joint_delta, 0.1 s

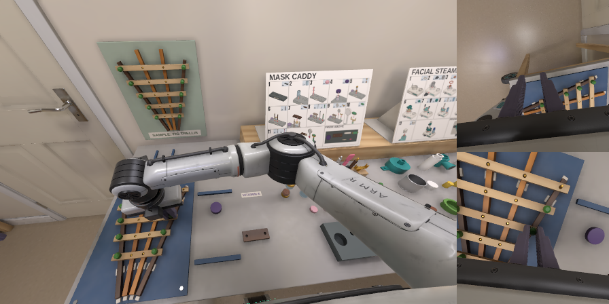R joints 76 -13 -93 80 67 -87 -92, 381 152 50, 16 2 -99, 11 -99 0, 14. L joints 103 101 -89 122 -85 103 -73, 290 460 196, 0 0 -100, 100 -9 0, 30. Torso joints 350. Base. Head -7 45. Camera 151 -10 542, 70 -9 -71, -13 -99 0

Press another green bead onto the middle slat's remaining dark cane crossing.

R496500497498497503500486 B500500500
